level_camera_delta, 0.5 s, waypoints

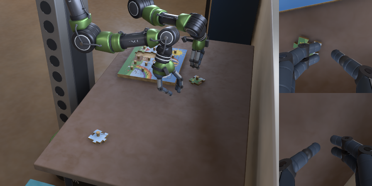R 142 783 1129, 41 91 -3, 88 -38 28, 18, tips 0 -18 145, 12 17 147, -12 17 147. L 272 785 1350, 0 100 0, 52 0 85, 18, tips 0 19 146, 12 -17 147, -12 -17 147. Base. Camera 852, 0 58 82, 100 0 0

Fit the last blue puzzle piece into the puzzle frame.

R312500397492435547500t500500500i500499500m500500500 L500508453499493500501t500500500i500500500m500500500 B500500500
